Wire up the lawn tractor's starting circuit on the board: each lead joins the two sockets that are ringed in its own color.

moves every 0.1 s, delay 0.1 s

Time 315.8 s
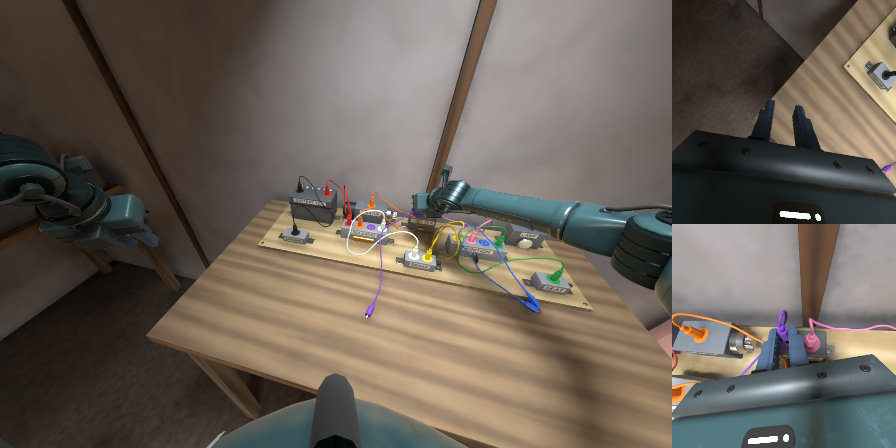C538 R568601407500564577600500500013e600545300 L404574334489590542596499526026e366530251 E500538

R500505500
R500505500
R500505500
R500505500
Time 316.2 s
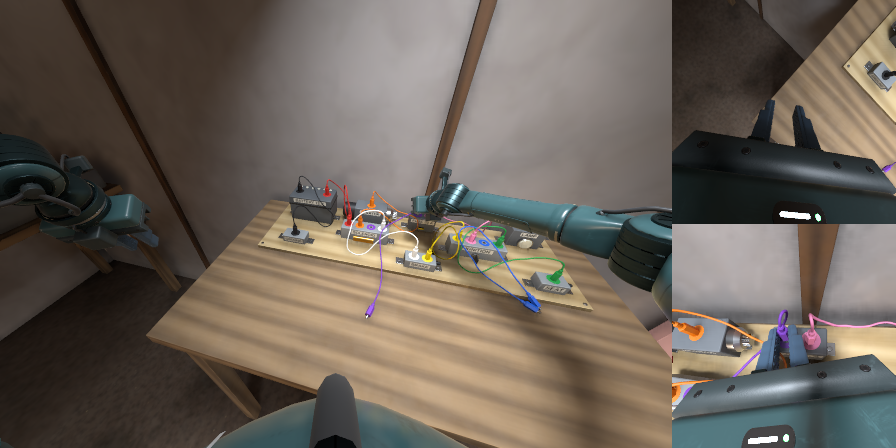C538 R568604407500564577600500500013e600546300 L404574334489590542596499526026e366530251 E500538

R500507499
R500509499
R500512499
R500513499
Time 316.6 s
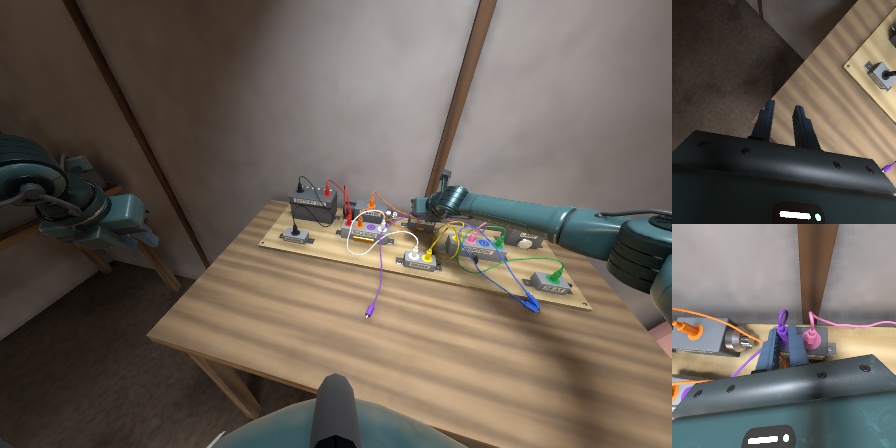C538 R568604407500563577600500500013e600547301 L404574335489590542596499526026e366531252 E500538

R500514499
R500517499
R500519499
R500521499
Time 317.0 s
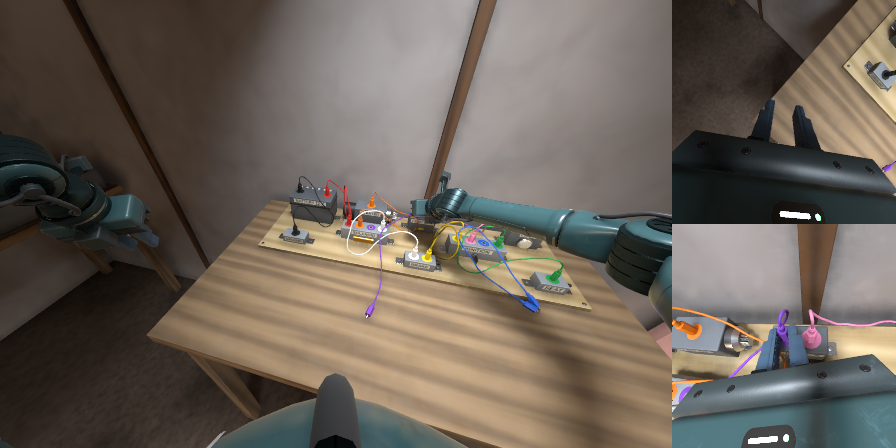C537 R568605408500562578600500500013e600548301 L404574335489590542596499526026e366531252 E500538

R500523499
R500521498
R500523498
R500526498
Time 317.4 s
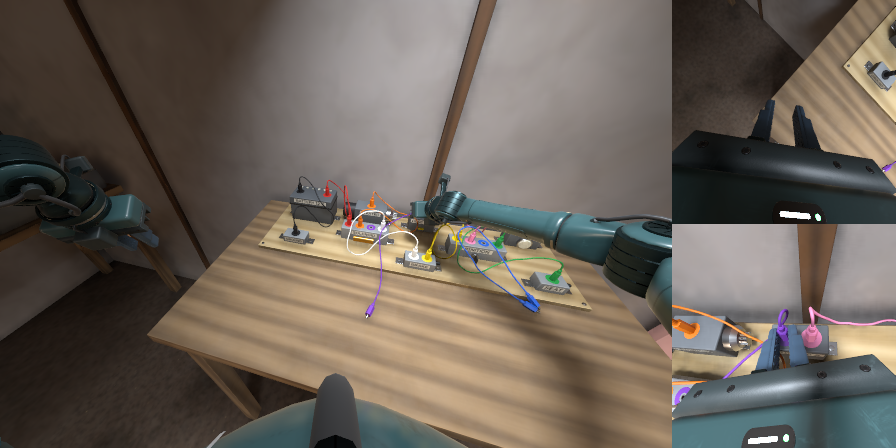C537 R568606408500561579600500500013e600549301 L404574335489590542596499526026e366531252 E500538

R500528498
R501503502499500500500
hold
hold
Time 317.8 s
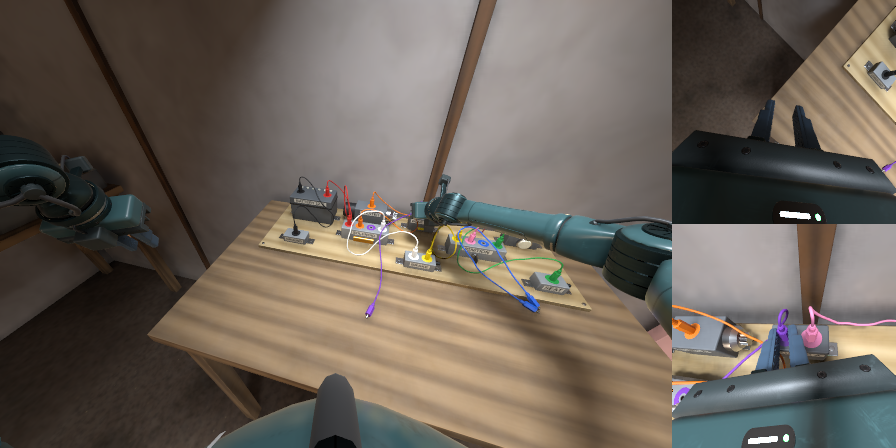C537 R568606407500560580600500500013e600550300 L404574335489590542596499526026e366531252 E500538

hold
hold
hold
R501500502
R501498502
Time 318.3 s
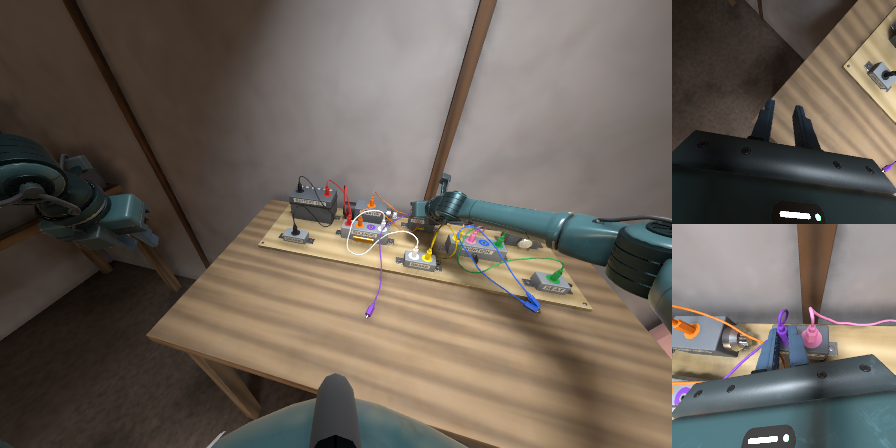C538 R568606407500561579600500500013e600549300 L404573335489590542596499526026e366530252 E500538

R501497502
hold
hold
R500500500500500500500
hold
